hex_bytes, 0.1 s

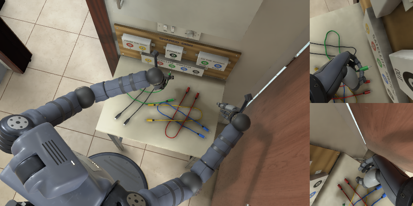R 309 1262 408, -56 60 57, 75 65 5, 20, tips 15 29 124, 21 65 125, 4 65 125, -12 66 122, -28 67 109. L 73 1283 548, 74 64 21, 67 -73 -17, 0, tips 18 -36 106, 19 -57 107, 7 -45 63, -10 -43 56, -22 -42 51. Base. Camera 1368, 0 95 31, 100 0 0

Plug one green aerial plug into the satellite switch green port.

7FE8047FE800800800C978008008008008008008008008008008008008008008008367F98287FC8077F6FFF800800800800800800800800800800800800800800800800800800
